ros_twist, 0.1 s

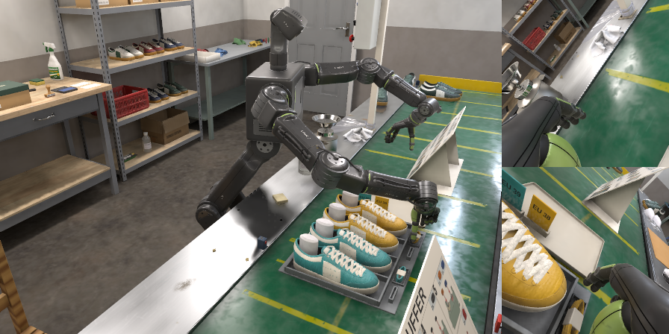R 561 -231 48, 1 2 -100, 25 97 2, 90, tips 15 -6 124, 23 100 125, 6 99 125, -10 40 66, -21 39 60. L 517 306 143, -3 -2 -100, 76 -65 -1, 94, tips 15 7 124, 21 -101 126, 4 -101 125, -13 -102 121, -28 -99 105. Base. Camera 356 -1493 837, -26 87 -43, 96 28 -1

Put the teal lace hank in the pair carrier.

right_twist: {linear: {x: 0.017, y: 0.052, z: -0.016}, angular: {x: 0.00, y: 0.00, z: 0.00}}
right_gripper: {position: 0.090}
right_thumb: {thumb_x: 0.000, thumb_y: 0.000, thumb_z: 0.000}
right_index: {index_x: 0.000, index_y: 0.000, index_z: 0.000}
right_middle: {middle_x: 0.000, middle_y: 0.000, middle_z: 0.000}
right_ring: {ring_x: 0.000, ring_y: 0.000, ring_z: 0.000}
right_little: {little_x: 0.000, little_y: 0.000, little_z: 0.000}
left_twist: {linear: {x: -0.001, y: 0.004, z: -0.001}, angular: {x: 0.00, y: 0.00, z: 0.00}}
left_gripper: {position: 0.094}
left_thumb: {thumb_x: 0.000, thumb_y: 0.000, thumb_z: 0.000}
left_index: {index_x: 0.000, index_y: 0.000, index_z: 0.000}
left_middle: {middle_x: 0.000, middle_y: 0.000, middle_z: 0.000}
left_ring: {ring_x: 0.000, ring_y: 0.000, ring_z: 0.000}
left_little: {little_x: 0.000, little_y: 0.000, little_z: 0.000}
cmd_vel: {linear: {x: 0.000, y: 0.000}, angular: {z: 0.00}}
